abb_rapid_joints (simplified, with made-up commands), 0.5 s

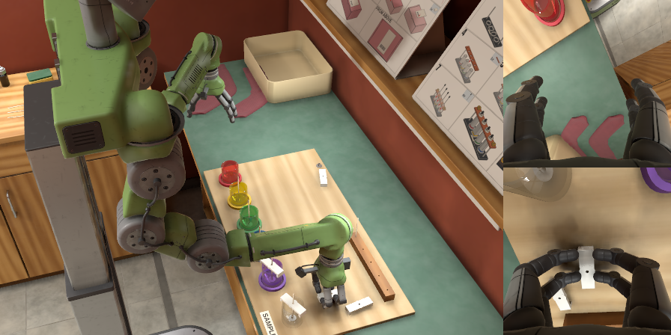R joints 6 -18 57 54 142 115 48, 470 -241 19, 0 0 -100, 5 100 0, 17, tips 19 -18 130, 18 15 130, -18 16 130, -18 -17 131. L joints 46 -27 82 56 123 144 46, 344 474 162, 0 0 -100, -87 50 0, 126, tips 18 74 147, 18 -74 146, -18 -74 147, -18 74 147. Torso joints 828. Base. Camera 13 -1109 1301, 21 73 -65, 96 -30 -2
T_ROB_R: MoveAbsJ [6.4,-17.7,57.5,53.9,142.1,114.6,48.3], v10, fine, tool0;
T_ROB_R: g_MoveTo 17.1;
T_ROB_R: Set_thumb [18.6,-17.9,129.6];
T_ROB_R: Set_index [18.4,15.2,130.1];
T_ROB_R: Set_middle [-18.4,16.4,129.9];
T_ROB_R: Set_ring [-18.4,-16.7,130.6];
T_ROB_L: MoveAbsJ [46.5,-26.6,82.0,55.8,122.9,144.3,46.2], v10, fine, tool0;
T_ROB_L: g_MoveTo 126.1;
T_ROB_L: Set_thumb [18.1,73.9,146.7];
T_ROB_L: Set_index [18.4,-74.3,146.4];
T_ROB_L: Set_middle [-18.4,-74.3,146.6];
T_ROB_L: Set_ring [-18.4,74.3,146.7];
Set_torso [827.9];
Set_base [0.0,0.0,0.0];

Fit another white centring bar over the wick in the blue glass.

T_ROB_R: MoveAbsJ [5.9,-19.9,61.8,55.6,138.7,120.7,48.8], v50, fine, tool0;
T_ROB_R: g_MoveTo 2.1;
T_ROB_R: Set_thumb [18.6,-14.8,128.5];
T_ROB_R: Set_index [18.4,8.7,127.1];
T_ROB_R: Set_middle [-18.4,9.9,127.4];
T_ROB_R: Set_ring [-18.4,-8.2,126.5];
T_ROB_L: MoveAbsJ [46.5,-26.7,82.0,55.8,122.9,144.3,46.2], v10, fine, tool0;
T_ROB_L: Set_thumb [18.1,74.0,146.6];
T_ROB_L: Set_index [18.4,-74.2,146.4];
T_ROB_L: Set_middle [-18.4,-73.8,146.6];
T_ROB_L: Set_ring [-18.4,74.2,146.8];
Set_base [0.0,-0.2,0.0];
